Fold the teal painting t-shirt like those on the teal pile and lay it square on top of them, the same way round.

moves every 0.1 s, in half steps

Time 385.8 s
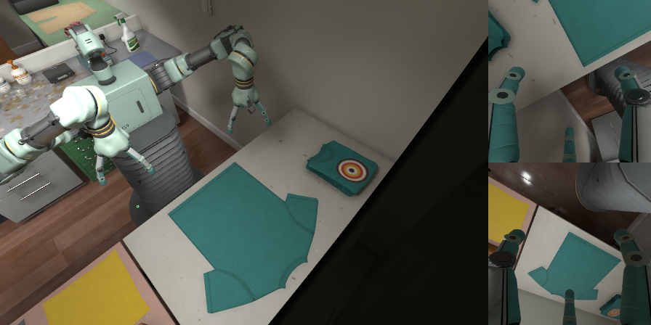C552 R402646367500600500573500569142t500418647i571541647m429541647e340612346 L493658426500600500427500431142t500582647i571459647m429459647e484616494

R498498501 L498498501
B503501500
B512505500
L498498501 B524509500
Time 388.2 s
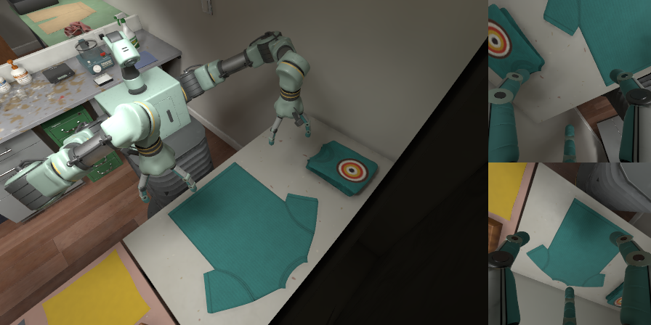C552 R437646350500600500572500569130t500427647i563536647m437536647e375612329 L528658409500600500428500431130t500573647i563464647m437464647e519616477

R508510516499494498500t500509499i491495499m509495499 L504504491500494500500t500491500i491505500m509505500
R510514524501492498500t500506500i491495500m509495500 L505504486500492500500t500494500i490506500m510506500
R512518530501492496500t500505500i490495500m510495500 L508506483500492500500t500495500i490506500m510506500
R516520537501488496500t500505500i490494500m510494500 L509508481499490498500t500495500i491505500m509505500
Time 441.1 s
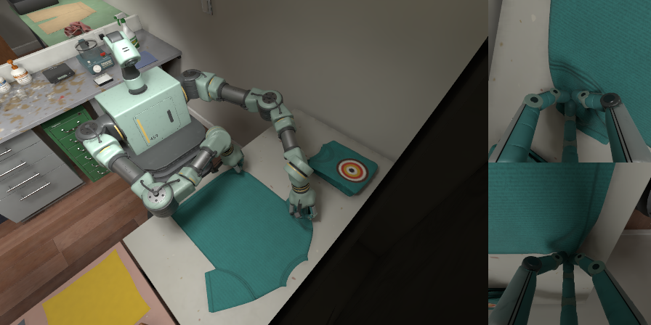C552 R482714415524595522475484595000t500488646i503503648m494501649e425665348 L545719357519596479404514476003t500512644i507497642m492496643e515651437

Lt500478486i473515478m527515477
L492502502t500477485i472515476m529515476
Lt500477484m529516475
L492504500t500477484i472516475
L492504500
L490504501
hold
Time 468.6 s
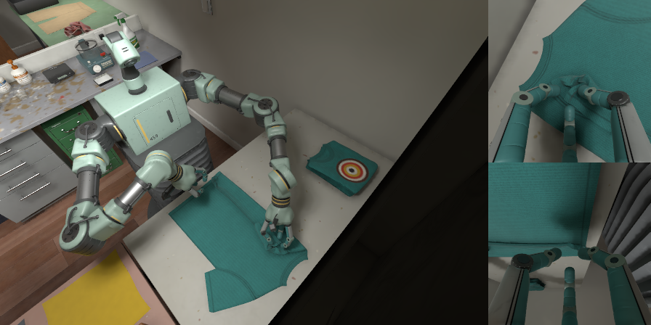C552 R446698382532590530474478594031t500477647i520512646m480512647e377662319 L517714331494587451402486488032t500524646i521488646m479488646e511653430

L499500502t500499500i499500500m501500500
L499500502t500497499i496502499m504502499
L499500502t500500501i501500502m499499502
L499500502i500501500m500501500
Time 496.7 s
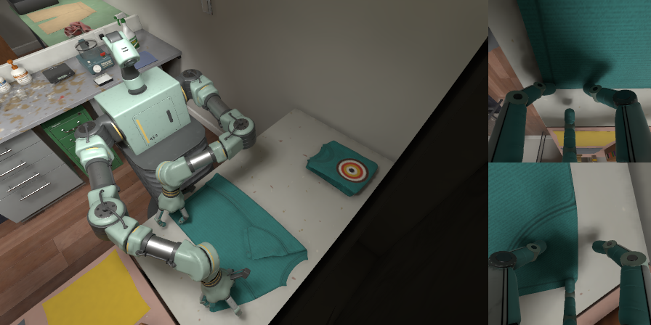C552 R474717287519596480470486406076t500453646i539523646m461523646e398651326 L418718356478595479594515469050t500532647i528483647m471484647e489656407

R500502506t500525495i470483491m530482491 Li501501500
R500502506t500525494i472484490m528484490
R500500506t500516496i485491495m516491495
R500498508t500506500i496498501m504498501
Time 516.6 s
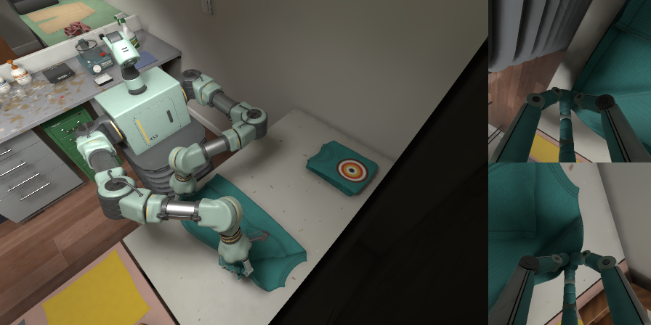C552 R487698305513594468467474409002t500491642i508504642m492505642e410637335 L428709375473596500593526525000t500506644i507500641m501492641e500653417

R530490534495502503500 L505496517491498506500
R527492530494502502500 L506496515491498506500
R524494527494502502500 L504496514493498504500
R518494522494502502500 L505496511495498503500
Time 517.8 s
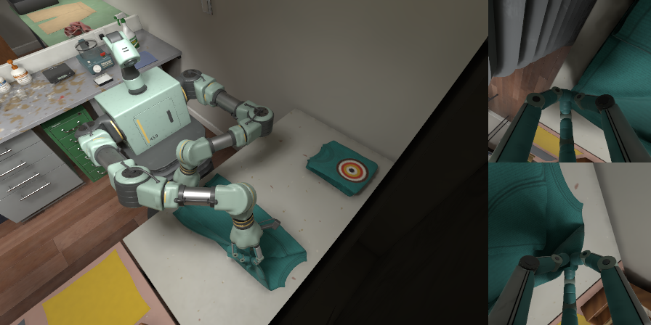C552 R494696311510592463466469411002t500491642i508504642m492505642e418636342 L429708379468595493591532524000t500506644i507501641m501493641e505656422

L498498501t500501503i501494505m492503506
hold
Lt500499502i500495504m494504505
Lt500496500i497499502m501504502
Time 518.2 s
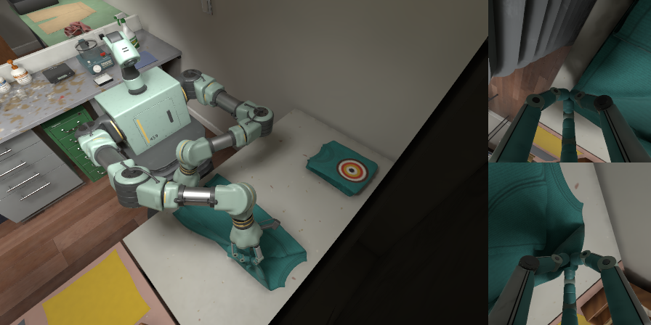C552 R494697311510592463466469411002t500491642i508504642m492505642e418636342 L429708379468595494592532524001t500508647i509496646m494495646e505656422

Li496501500m502503500
Li495502500
Lt500494497i494503497m506505496
Lt500493497
hold
L501496504499502498500t500495497i495502497m505504497
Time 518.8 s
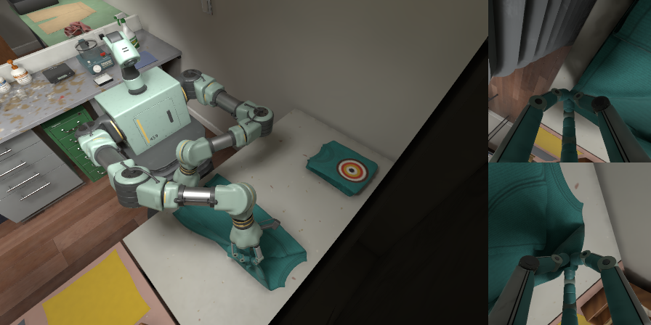C552 R494697311510592463466469411002t500491642i508504642m492505642e418636342 L429708379468595493592532524000t500507648i508496647m495495647e505656422

L506494507495510497500t500505499i503498499m497499499
L511490512492518494500t500516499i514491500m484492500
L516488514490524494500t500520500i520488500m477488500
L519486516490528492500t500521500i518489500m480489500
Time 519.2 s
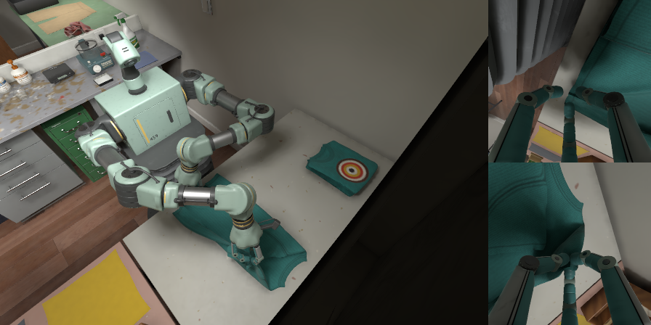C552 R494697311510592463466469411002t500491642i508504642m492505642e418636342 L431707380470595493594531513031t500523647i521488647m480488647e506654423

L519486516490530492500
L519486516490530492500
R499498502 L519486516490532492500
R499500504 L521486517490532492500
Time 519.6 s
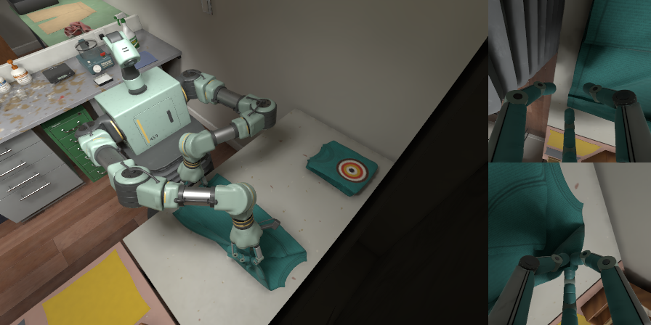C552 R494697311510592463466469411002t500491642i508504642m492505642e418636342 L435705383473596492596527494050t500533647i528484647m472483647e508650426

R502500506498500501500 L521486517492532492500
R502502508 L521486517492534492500
R504502509497502503500 L521486517491534490500
R504504509 L521488517489536490500
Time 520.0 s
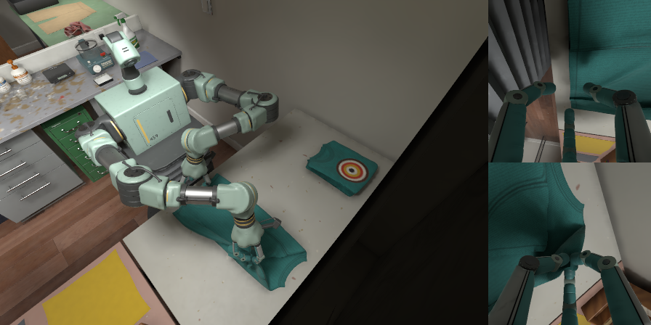C552 R495697312509592462466467412002t500491642i508504642m492505642e419636343 L439703385476597492594521474050t500533647i529484647m472483647e510646429

R507504511497502503500 L521488517489536490500
R507506513497502503500 L522488519489538490500
R507506513495502503500 L522486519491538490500
R510508514495502503500 L521486517491538490500
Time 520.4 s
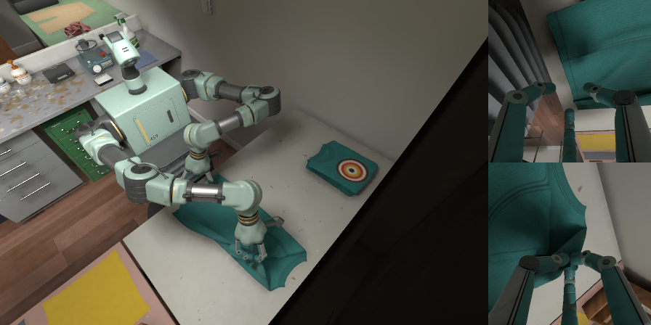C552 R497699314507591460466465413002t500491642i508504642m492505642e422637346 L443701388480597491587513452050t500533647i529484647m472483647e512642433

R510508514495502503500 L521488517491538490500
R510510514495502503500 L524488519491540490500
R507512513493502504500 L524488519491540490500
R507514511493502504500 L522488519491542490500
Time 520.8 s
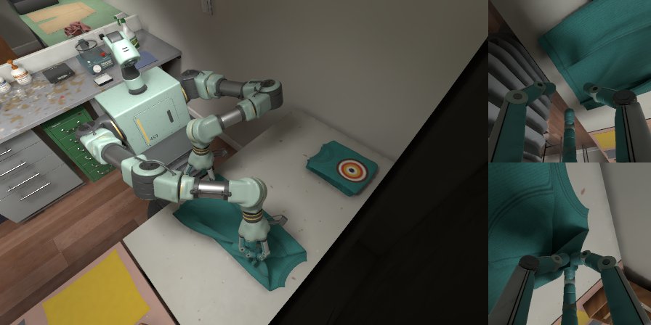C552 R499701316504590457466461415002t500491642i508504642m492505642e425639349 L447700391483598490574506433050t500533647i529484647m472483647e513638437

R507516511493504504500 L521488517491542490500
R504516509495504503500 L521488517493542487500
R504518509495504503500 L523490517493542487500
R502516508495502503500 L524490519493542487500
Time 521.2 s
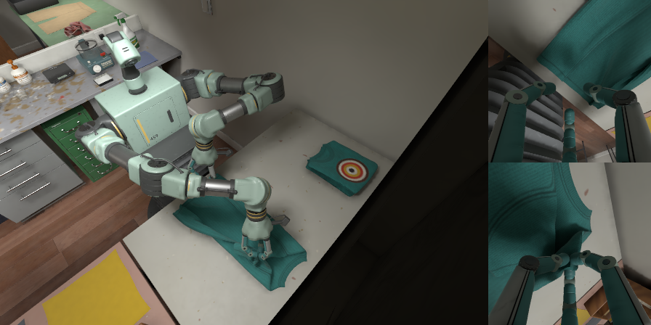C552 R500704317501589454465457417002t500491642i508504642m492505642e429642353 L451698394487599489555498416050t500533647i529484647m472483647e515634441

R502516508495502503500 L521492517493542487500
R502516508495502503500 L521490517495542487500
R500516506495502503500 L521492517495544487500
R499514504495502503500 L521492517495544489500
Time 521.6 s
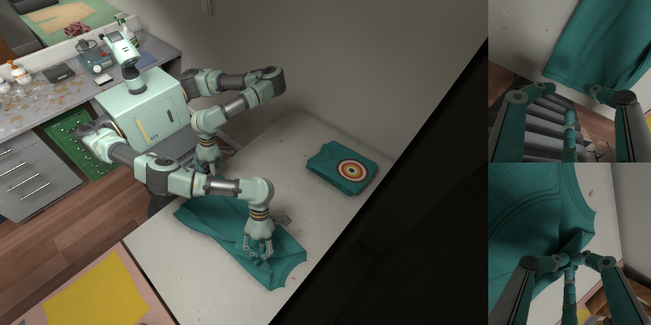C552 R501708318499587451465454418002t500491642i508504642m492505642e432645356 L455697397491599488531491405050t500533647i529484647m472483647e516631445

R499512502 L521492515495544489500
R499510502497502503500 L519492516496542486500
R497508505 L519492516496542486500
R497506503 L519494516496542486500
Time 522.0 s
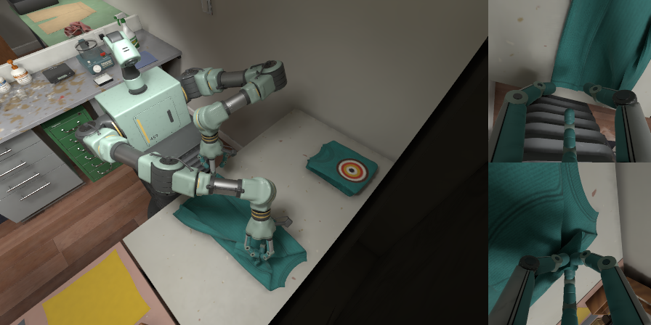C552 R501710318497586450465452420002t500491642i508504642m492505642e434647359 L459696400495599487506488401050t500533647i529484647m472483647e516628448

R496502501498500501500 L519494516497544488500
R496502501 L519496516496544486500
L519496516498542486500
L518496514498542486500
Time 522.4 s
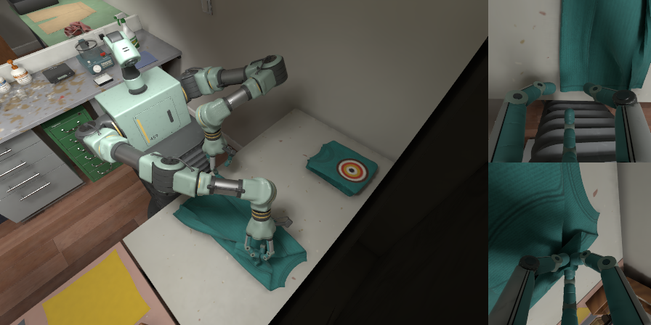C552 R501710318497586449465451420002t500491642i508504642m492505642e434648359 L463696402499599486479486403050t500533647i529484647m472483647e517625452

L518496514499540488500e499482521
L516498514499542488500
L516498514499540488500
L516498512501540487500
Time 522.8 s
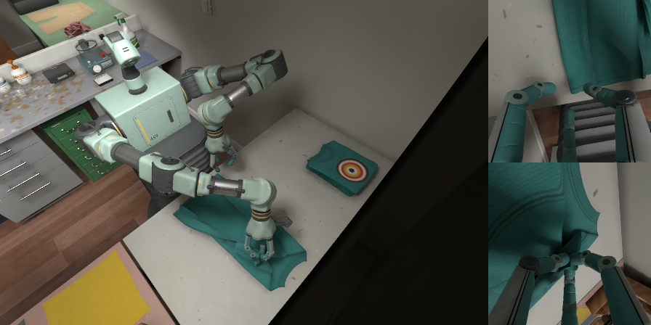C552 R501710318497586449465451420002t500491642i508504642m492505642e434648359 L467696404503599485455488411050t500533647i529484647m472483647e517622456

L516498512501538487500
L514498513501538487500
L514498513501538487500
L513498511501538487500
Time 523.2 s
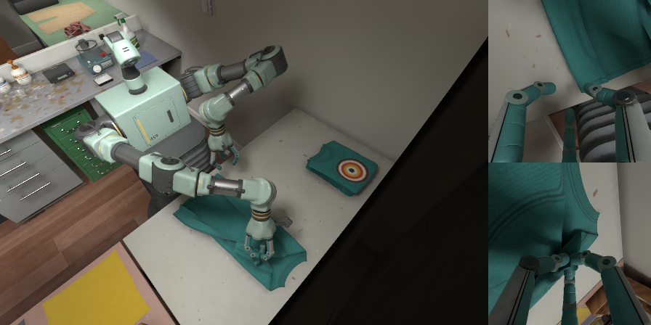C552 R501710318497586449465451420002t500491642i508504642m492505642e434648359 L470696406507599485436492424050t500533647i529484647m472483647e517620459

L513500511501536487500
L513500511501536487500
L511500510501534489500
L511500510503534489500
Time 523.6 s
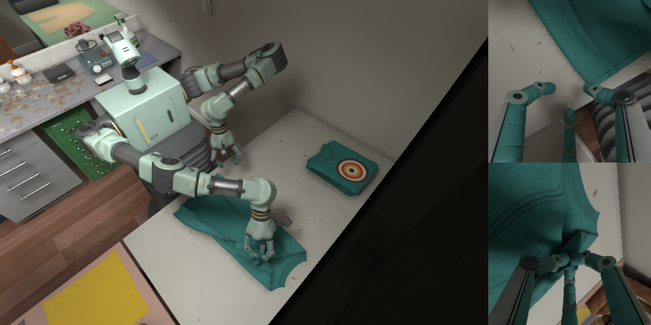C552 R501710318497586449465451420002t500491642i508504642m492505642e434648359 L473696408510598483421498439050t500533647i529484647m472483647e517618461

L511502510503532489500
L511502510503532489500
L511502510503532489500
L508500508503530489500
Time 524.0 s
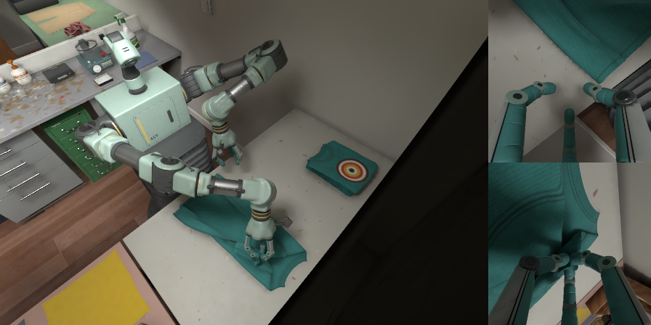C552 R501710318497586449465451420002t500491642i508504642m492505642e434648359 L475697410513598483411504456050t500533647i529484647m472483647e517617463

L508502508503530489500
L508502508503528489500
L508502506504528491500
L508502506502524491500
